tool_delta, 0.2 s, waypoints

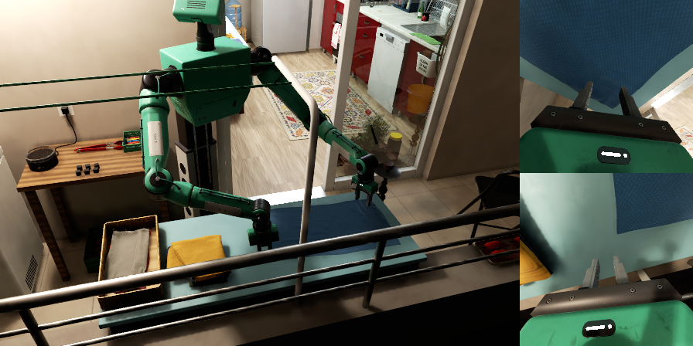R 28 1131 1057, 9 99 -5, 98 -8 18, 26. L 475 1125 1381, 8 100 5, -62 1 78, 51. Base. Camera 2013, 0 58 82, 100 -1 0

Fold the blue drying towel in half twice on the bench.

R502504501501500500500 L531530492499502484493 B500500500
